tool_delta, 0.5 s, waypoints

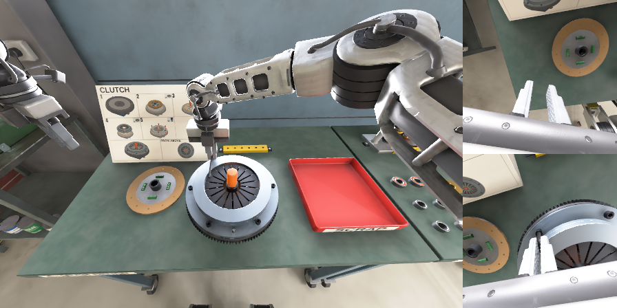R -62 356 351, 0 100 0, 100 0 -1, 5. L -419 258 298, 0 100 0, 94 0 -34, 24. Base. Head 0 45. Camera 490, 0 71 71, 100 0 0

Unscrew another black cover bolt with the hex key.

R503505502500499376495 L500500500 B500500500
